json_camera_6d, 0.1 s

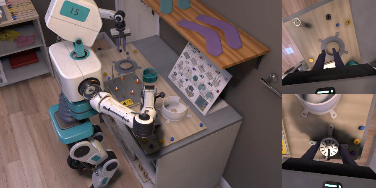R 41 174 1690, -1 73 69, 37 64 -67, 81. L -137 -312 2063, 0 72 69, 96 -18 20, 31. Base. Camera 2142, 0 -72 -69
{"right": {"position": [0.041, 0.174, 1.690], "rotation": [0.928, -0.248, 0.277, 0.372, 0.641, -0.671], "gripper": 0.081}, "left": {"position": [-0.137, -0.312, 2.063], "rotation": [-0.270, -0.666, 0.695, 0.963, -0.183, 0.198], "gripper": 0.031}, "base": [0.000, 0.000, 0.000]}

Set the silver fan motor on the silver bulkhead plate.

{"right": {"position": [0.037, 0.140, 1.681], "rotation": [0.927, -0.257, 0.275, 0.376, 0.640, -0.670], "gripper": 0.071}, "left": {"position": [-0.138, -0.312, 2.063], "rotation": [-0.270, -0.665, 0.696, 0.963, -0.184, 0.197], "gripper": 0.031}, "base": [0.000, 0.000, 0.000]}
